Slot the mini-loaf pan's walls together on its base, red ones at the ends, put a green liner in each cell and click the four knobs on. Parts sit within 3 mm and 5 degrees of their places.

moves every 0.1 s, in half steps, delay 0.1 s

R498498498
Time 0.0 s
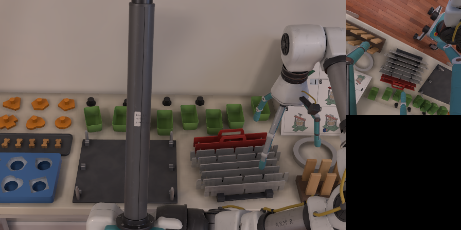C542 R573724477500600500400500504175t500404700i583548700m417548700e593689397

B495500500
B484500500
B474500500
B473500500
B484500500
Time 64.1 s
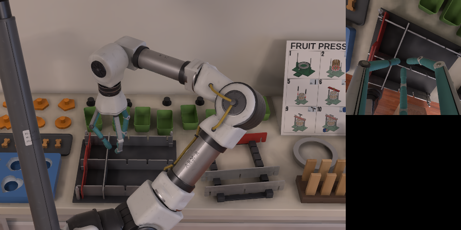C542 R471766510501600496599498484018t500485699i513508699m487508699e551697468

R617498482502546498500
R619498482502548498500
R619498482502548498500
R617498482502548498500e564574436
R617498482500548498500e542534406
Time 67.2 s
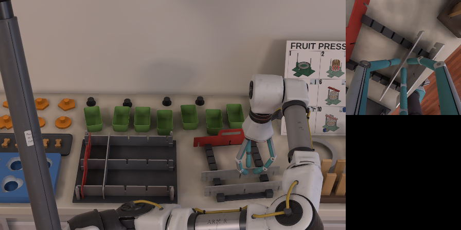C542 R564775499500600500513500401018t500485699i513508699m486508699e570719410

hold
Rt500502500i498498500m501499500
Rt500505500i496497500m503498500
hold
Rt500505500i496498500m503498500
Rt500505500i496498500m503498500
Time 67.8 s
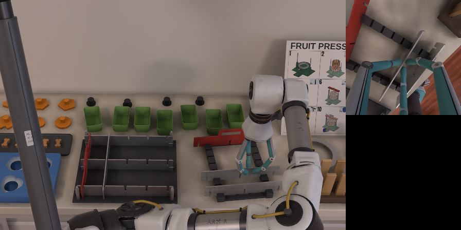C542 R564775499500600500513500401009t500490699i509505699m490506699e570719410

Rt500505500i496498500m503498500
Rt500499500i501500500m503498500
Rt500499500m504497500
Rm504497500
Rm504497500
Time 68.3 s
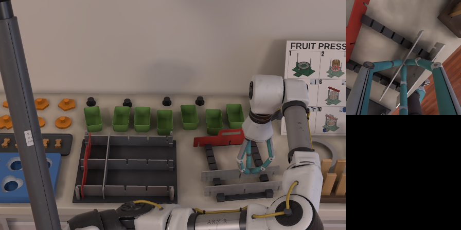C542 R564775499500600500513500401005t500490700i509505700m494504700e570719410

Rt500502499i499499499m501499499
Rt500514494i484491493m515491492
Rt500526489i470483485m528482484
Rt500532484i464478478m537477476
Ri465479478m536477477
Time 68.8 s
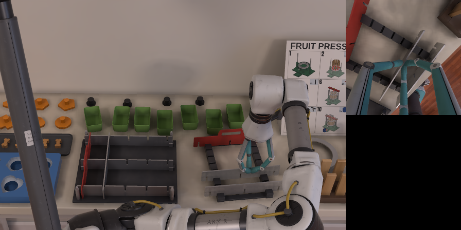C542 R564775499500600500513500401000t500494698i504504698m497504698e570719410

hold
Rt500529486
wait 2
R500480498
R500462498500498500500
R499438496500492500500
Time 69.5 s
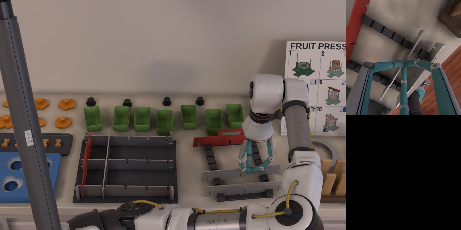C542 R564773499500600500514500401000t500494698i504504698m497504698e570718411

R495420497500484500500
R482410500500474500500
R462412504500464500500
R434434507500458500500
R410458510498454502500
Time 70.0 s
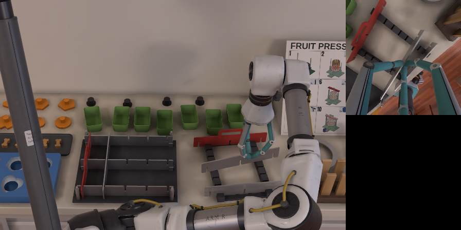C542 R559757500500600500531500405000t500494698i504504698m497504698e568713415

R394480511498452502500
R389490515498450502500
R386496513498450502500e505494556
R386496513498450502500e492474549
R384498513500450502500e488468551
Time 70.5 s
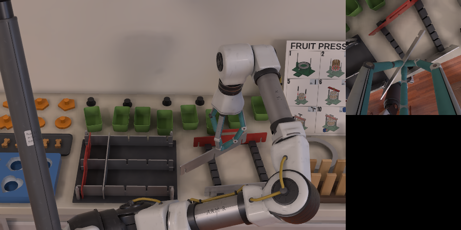C542 R538755503499600499562499421000t500494698i504504698m497504698e568711424

R382496514500450502500e487472558
R382498514498450502500e492478569
R385498515498450502500e489480576
R385498515499450504500e485478579
R386496513499450504500
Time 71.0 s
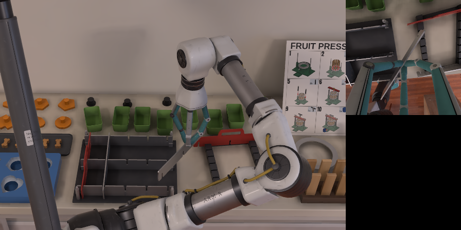C542 R514755507500600497585499447000t500494698i504504698m497504698e565704437

R384498513498450502500
R384498513498450502500
R382498514498452502500
R384498513498452502500e453468581
R388504513498452502500
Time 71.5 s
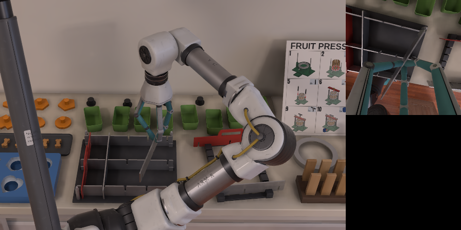C542 R491755510500600496598499479000t500494698i504504698m497504698e556695451

R395512513498454502500
R418526509498466502500
R446534505500478502500
R471530500
hold
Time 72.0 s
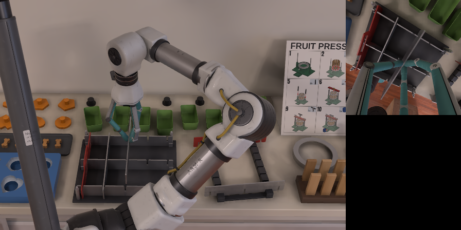C542 R476760512501600495600499502000t500494698i504504698m497504698e548691462

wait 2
R500498498
hold
R500500498
R497508496498502498500
R497522496
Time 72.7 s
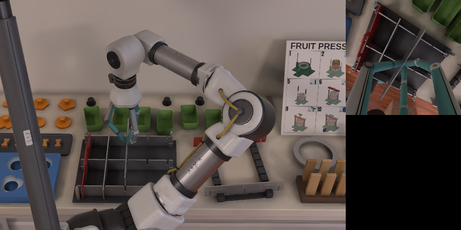C542 R476762512500600495600500502000t500494698i504504698m497504698e548691462

R497534496
R497542496
R497542496
R499540496
R500534498
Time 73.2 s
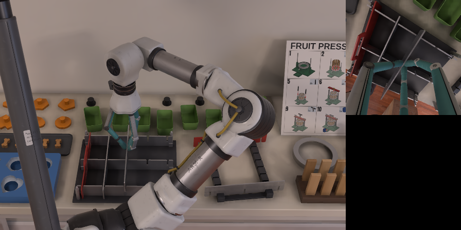C542 R475769512501600494600499501000t500494698i504504698m497504698e549693465

R500530498
R498528498
R497522496
hold
R499504496
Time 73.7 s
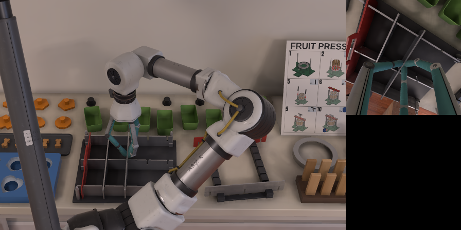C542 R475776512501600494600499501000t500494698i504504698m497504698e549694466

hold
R500500498
hold
Rt500522490i473483485m528482484
Rt500508497i491494496m510494496
R500498498t500499500i501500500m499500500
R500496498t500499500i501501500m499501500
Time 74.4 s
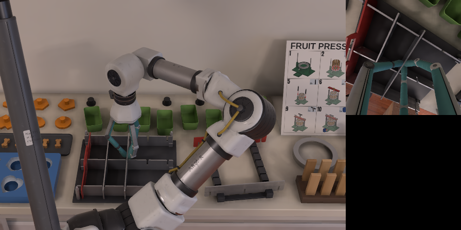C542 R475776511501600494600499501001t500493698i505505698m496505699e549694466

R500492498t500499500i501501500m499501500
R498478498t500499500i501501500m499501500
R499460496502502498500t500495500i504502500m495502500
R509438494502512500500t500493500i505501500m493502500
R524426489502526500500t500495501i505501501
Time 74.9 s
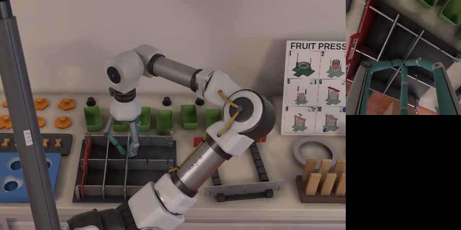C542 R476771511501600495600499500012t500487698i510507698m490507699e549693465

R551436481502536500500m496501500e528506447
R574454475502542500500i502501501e544522438
R594474469500546500500e560542433
R603488467500546500500e566556431
R605496466500548500500i501500500
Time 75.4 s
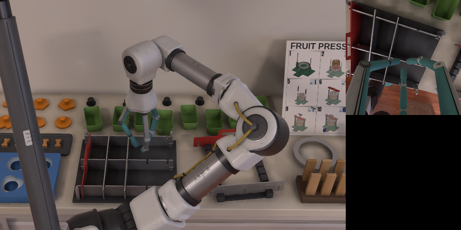C542 R490762507499600496596500472018t500485699i513508699m487508699e558698451

R607498466502548498500
R607498464502548498500
R607498464502546498500
R605498464502546498500e528542415
R605498464501548496500
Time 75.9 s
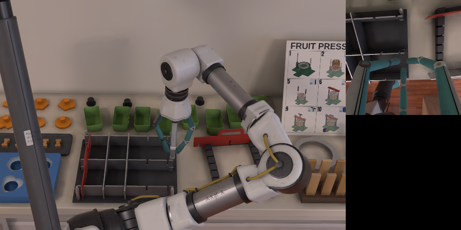C542 R512762501497600497581500442018t500485699i514508699m487508699e569710435

R607496464501548496500
R607496464501548496500
R607498464502548498500
R607498464502548498500
R607498466502548498500
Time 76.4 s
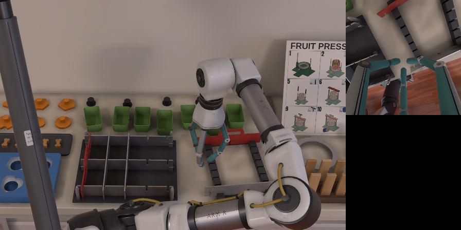C542 R534762495498600499557500418018t500485699i514508699m487508699e569715416

R607498464500546498500
R607498464500548498500
R607498464501548496500
R603504467501546496500
R596512468501542496500
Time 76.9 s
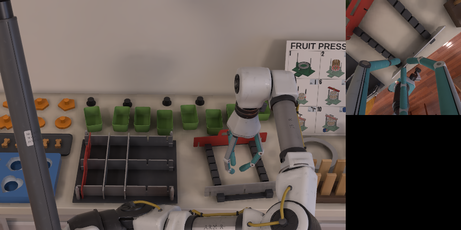C542 R556763488499600500528500404018t500485699i514508699m487508699e566717403

R573526477502532498500
R546534485500520498500
R523528491
hold
R501504496
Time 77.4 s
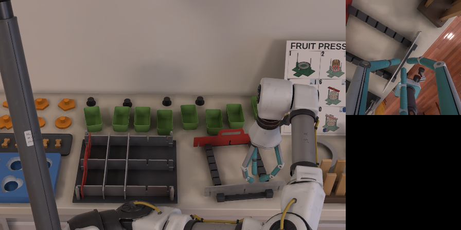C542 R566768485499600500513500401018t500485699i514508699m487508699e566719398

hold
hold
hold
R498514498502500500500
R497528496
R497538496
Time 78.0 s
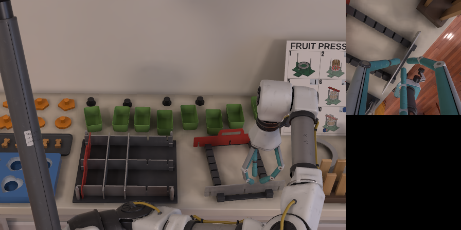C542 R566770485500600500513500401018t500485699i514508699m487508699e566720398

R497534496
R498522498
hold
hold
hold
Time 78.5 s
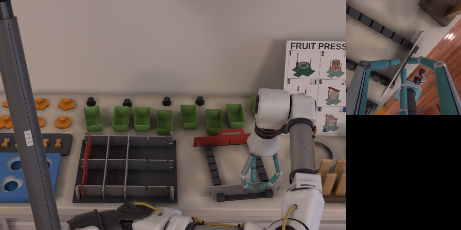C542 R566775485500600500513500401018t500485699i514508699m487508699e566722397

hold
Rt500504500i496498500m503498500
hold
R499498496t500504500i496498500
Rt500504500i496498500m503498500
Rt500504500i496498500
Rt500505500i496498500m503498500
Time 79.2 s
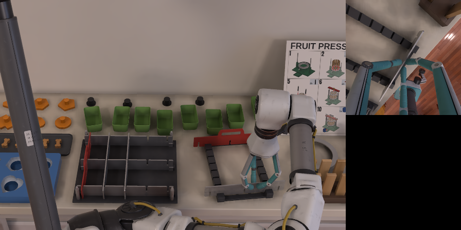C542 R566775485500600500513500401007t500491699i508505699m491506699e566722397

Rt500499500i500499500m503498501
Rt500499500
Rm504497500
Rt500502499i499499499m502498499
Rt500513495i484491493m515491493
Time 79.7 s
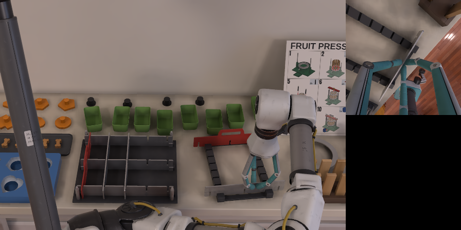C542 R566775485500600500513500401004t500490700i508504700m494504700e566722397

Rt500525489i470483484m529483483
Rt500532484i463478477m538477475
Ri464478477m537478476
Rt500529486
hold
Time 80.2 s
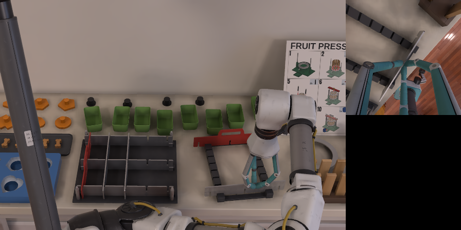C542 R566775485500600500513500401000t500494698i504504698m497504698e566722397

hold
R498482498
R498464498500498498500
R496440499500492500500t500529486
R492422500500484500500
R477414507500472500500
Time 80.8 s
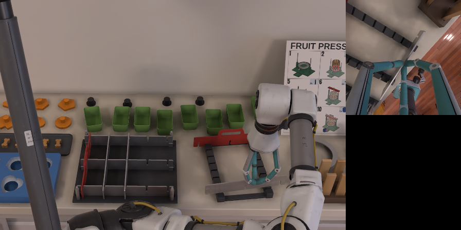C542 R566768485500600500517500401000t500494698i503504698m497504698e566719398

R460418512500462500500
R439436521500456502500
R423454524500454502500
R412474528498452502500
R406486529498450502500
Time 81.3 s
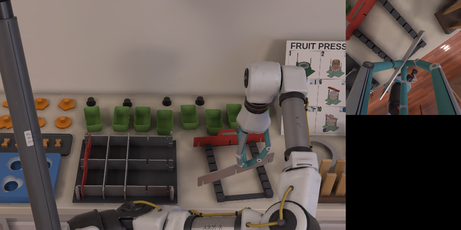C542 R554756490499600500544500410000t500494698i503504698m497504698e567715406

R404494532498450502500
R404496532500450502500
R404498532500452502500
R404498532498452502500
R404498530498452502500e504484579
